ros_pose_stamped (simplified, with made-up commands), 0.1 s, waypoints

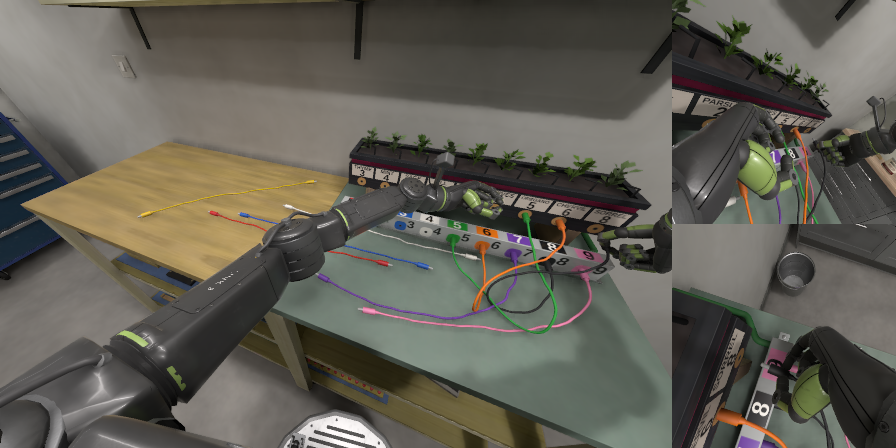R 561 -518 111, 47 42 -78, -21 -80 -56, 2, tips 17 35 106, 18 58 108, 7 45 63, -10 43 56, -22 42 51. L 579 -286 177, -36 -91 -21, -93 37 -1, 9, tips 18 -30 106, 18 -63 107, 6 -44 74, -10 -40 66, -21 -39 60. Base. Camera 105 13 504, 72 15 -68, 20 -98 0
right_pose: {position: {x: 0.5614, y: -0.5181, z: 0.1111}, orientation: {x: -0.927, y: 0.171, z: -0.206, w: 0.262}}
right_gripper: {position: 0.0018}
right_thumb: {thumb_x: 0.0175, thumb_y: 0.0345, thumb_z: 0.1065}
right_index: {index_x: 0.0183, index_y: 0.0579, index_z: 0.1077}
right_middle: {middle_x: 0.0067, middle_y: 0.0447, middle_z: 0.0628}
right_ring: {ring_x: -0.0101, ring_y: 0.0430, ring_z: 0.0559}
right_little: {little_x: -0.0219, little_y: 0.0419, little_z: 0.0506}
left_pose: {position: {x: 0.5793, y: -0.2864, z: 0.1765}, orientation: {x: 0.434, y: -0.646, z: 0.354, w: 0.519}}
left_gripper: {position: 0.0088}
left_thumb: {thumb_x: 0.0178, thumb_y: -0.0298, thumb_z: 0.1065}
left_index: {index_x: 0.0181, index_y: -0.0634, index_z: 0.1072}
left_middle: {middle_x: 0.0065, middle_y: -0.0438, middle_z: 0.0741}
left_ring: {ring_x: -0.0097, ring_y: -0.0400, ring_z: 0.0663}
left_little: {little_x: -0.0213, little_y: -0.0394, little_z: 0.0595}
base: {forward: 0.0000, left: 0.0000, turn_left: 0.000}

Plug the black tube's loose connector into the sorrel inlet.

right_pose: {position: {x: 0.5836, y: -0.5223, z: 0.1128}, orientation: {x: -0.927, y: 0.170, z: -0.206, w: 0.262}}
right_gripper: {position: 0.0000}
right_thumb: {thumb_x: 0.0172, thumb_y: 0.0389, thumb_z: 0.1051}
right_index: {index_x: 0.0194, index_y: 0.0528, index_z: 0.1046}
right_middle: {middle_x: 0.0067, middle_y: 0.0447, middle_z: 0.0627}
right_ring: {ring_x: -0.0103, ring_y: 0.0433, ring_z: 0.0557}
right_little: {little_x: -0.0215, little_y: 0.0419, little_z: 0.0505}
left_pose: {position: {x: 0.5795, y: -0.2865, z: 0.1765}, orientation: {x: 0.435, y: -0.645, z: 0.355, w: 0.518}}
left_gripper: {position: 0.0090}
left_thumb: {thumb_x: 0.0178, thumb_y: -0.0297, thumb_z: 0.1067}
left_middle: {middle_x: 0.0065, middle_y: -0.0432, middle_z: 0.0736}
left_ring: {ring_x: -0.0098, ring_y: -0.0400, ring_z: 0.0657}
left_little: {little_x: -0.0211, little_y: -0.0399, little_z: 0.0580}
base: {forward: 0.0002, left: 0.0007, turn_left: 0.000}
